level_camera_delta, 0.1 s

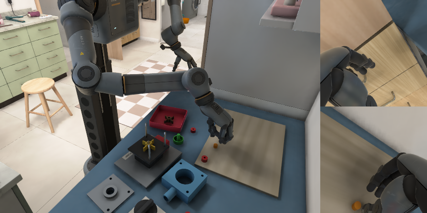R 206 512 578, 0 100 -1, 76 -1 -65, 21, tips 17 28 124, 25 65 124, 6 66 124, -13 40 67. L 138 534 1153, 0 100 0, -90 1 44, 96, tips 17 13 122, 29 -106 123, 6 -107 125, -18 -107 121. Camera 580, 0 56 83, 100 -1 0

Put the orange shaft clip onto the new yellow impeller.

R500503501501500500501t500500500i500500500m500500500r500500500 L500500500
